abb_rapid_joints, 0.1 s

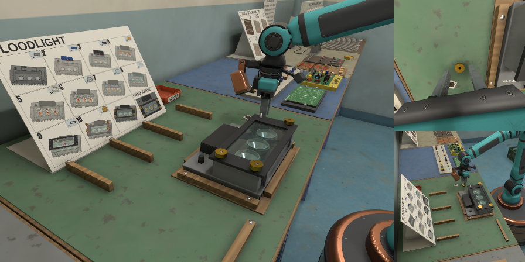R joints -26 -4 117 0 67 -1, 534 231 42, 0 0 -100, -45 89 0, 44. Camera 86 911 388, 66 -59 -47, -65 -76 4
MoveAbsJ [-26.0,-4.3,116.9,0.1,67.4,-1.0], vmax, fine, tool0;
g_MoveTo 43.8;

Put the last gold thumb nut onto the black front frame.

MoveAbsJ [-26.0,-3.5,118.8,0.1,64.5,-0.6], vmax, fine, tool0;
